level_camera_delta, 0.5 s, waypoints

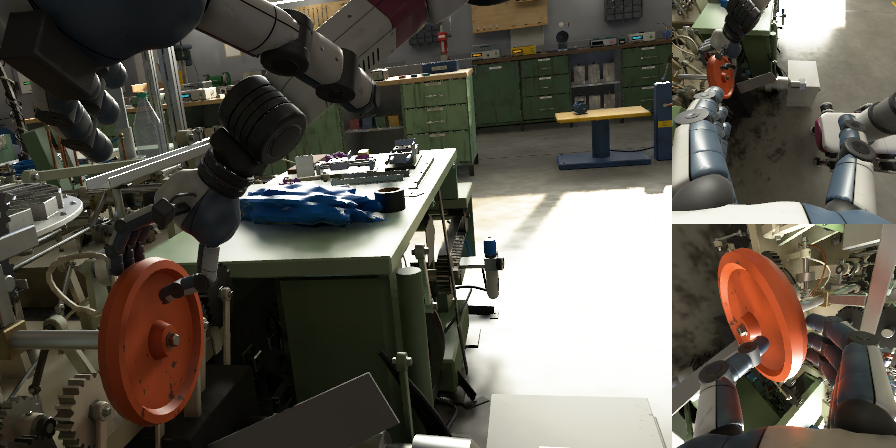R -244 224 756, -68 72 13, -69 -69 22, 42, tips 0 -27 143, 23 33 147, 0 33 147, -23 32 147. L -65 13 363, 23 54 81, 96 4 -29, 126, tips 0 76 145, 23 -74 147, 0 -74 147, -23 -74 147. Camera 1132, -3 24 97, 99 12 0

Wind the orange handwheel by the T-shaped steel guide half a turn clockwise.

R507507527458501513485t500529489i500480495m500480496r500479495 L501500500500500500500
